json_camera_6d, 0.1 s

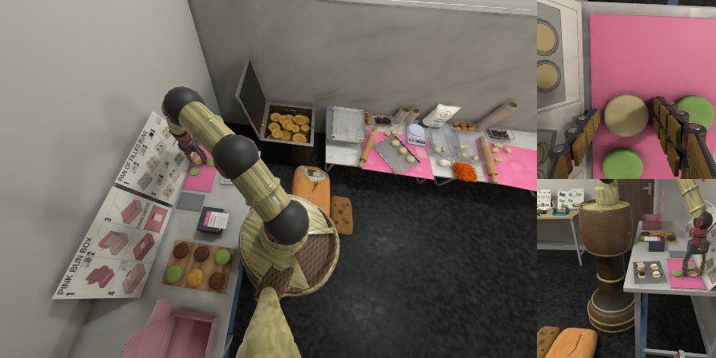R -429 -118 1172, 0 43 90, 100 5 -2, 68. Base. Camera 1031, 1 -44 -90
{"arm": {"position": [-0.429, -0.118, 1.172], "rotation": [0.057, -0.899, 0.434, 0.998, 0.052, -0.023], "gripper": 0.068}, "base": [0.000, 0.000, 0.000]}

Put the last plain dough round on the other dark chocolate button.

{"arm": {"position": [-0.429, -0.118, 1.171], "rotation": [0.058, -0.899, 0.434, 0.998, 0.053, -0.023], "gripper": 0.031}, "base": [0.000, 0.000, 0.000]}
